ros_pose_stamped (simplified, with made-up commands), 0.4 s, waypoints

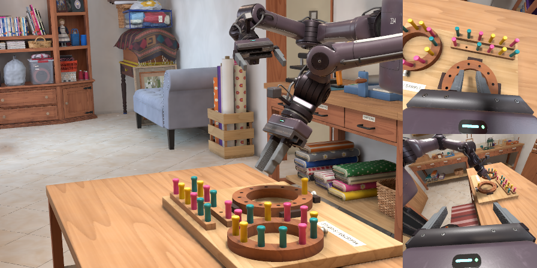R 459 -78 1149, -20 89 -40, 98 19 -5, 110. L 530 413 960, 56 24 -79, 39 -92 0, 28. Camera 732 1787 1303, -4 -98 -19, -100 5 -3
right_pose: {position: {x: 0.4592, y: -0.0776, z: 1.1485}, orientation: {x: -0.544, y: -0.637, z: -0.329, w: 0.435}}
right_gripper: {position: 0.1100}
left_pose: {position: {x: 0.5299, y: 0.4125, z: 0.9597}, orientation: {x: -0.928, y: -0.190, z: -0.315, w: 0.065}}
left_gripper: {position: 0.0279}

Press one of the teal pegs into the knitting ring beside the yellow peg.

right_pose: {position: {x: 0.4588, y: -0.0784, z: 1.1489}, orientation: {x: -0.544, y: -0.638, z: -0.329, w: 0.435}}
left_pose: {position: {x: 0.6424, y: 0.4325, z: 0.9454}, orientation: {x: -0.932, y: -0.166, z: -0.317, w: 0.056}}
